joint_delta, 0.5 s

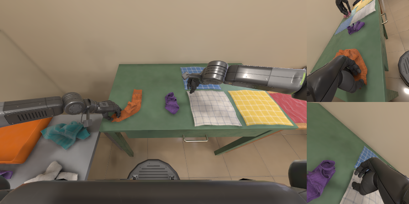R joints 98 52 -108 112 -126 61 -108, 503 -214 967, 0 -1 -100, 100 1 0, 20, tips 15 29 124, 21 64 125, 4 65 125, -13 65 121, -28 67 109. L joints 92 69 -120 120 79 -28 -6, 370 221 878, 0 0 -100, -55 84 0, 19, tips 15 -31 124, 21 -65 125, 4 -65 125, -12 -65 121, -27 -67 109. Torso joints 330. Base. Head 0 52. Camera 75 0 1414, 60 0 -80, 0 -100 0

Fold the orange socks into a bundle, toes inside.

R500500500500500500500499t500500500i500500500m500500499r500500500l500500500 L491496499494494509501492t500493498i500504499m500502498r500506500l500505500 B500500500
